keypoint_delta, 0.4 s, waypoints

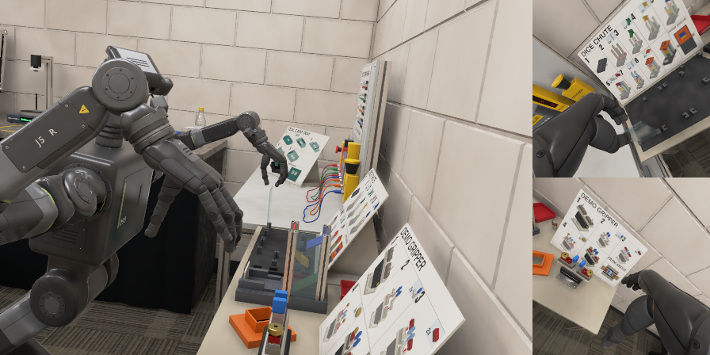R -84 227 654, 0 100 0, 99 0 -10, 96, tips 15 -12 123, 21 106 124, 4 106 125, -13 107 122, -28 104 102. L 54 345 1608, 0 100 0, -99 0 13, 20, tips 15 -29 125, 24 -64 126, 6 -65 125, -10 -40 66, -21 -39 59. Base. Camera 524, 2 20 98, 100 -10 0

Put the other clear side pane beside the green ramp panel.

R500500500501500499501501499 L504512502506500499494500501t500496500i500503500m500501500r500500500l500500500 B500500500
